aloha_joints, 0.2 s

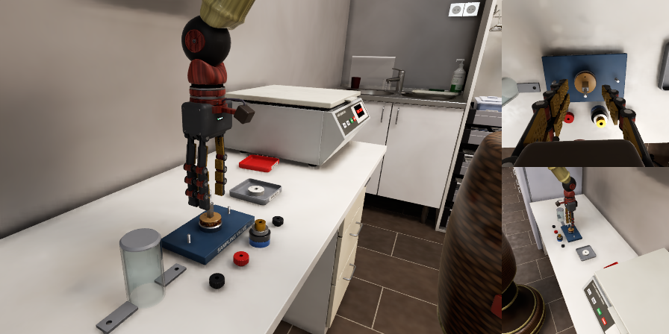R joints 45 29 36 81 0 34 9, 457 -422 851, 0 -1 -100, -80 -59 0, 55. Torso joints 263. Base. Camera 620 134 1112, -39 -86 -34, -91 40 2
[0.779, 0.498, 0.634, 1.409, -0.008, 0.591, 0.162, 0.42, 0.263, 0.000, 0.000, 0.000]

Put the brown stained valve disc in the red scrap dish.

[0.780, 0.543, 0.648, 1.387, -0.008, 0.556, 0.162, 0.28, 0.263, 0.000, 0.000, 0.000]
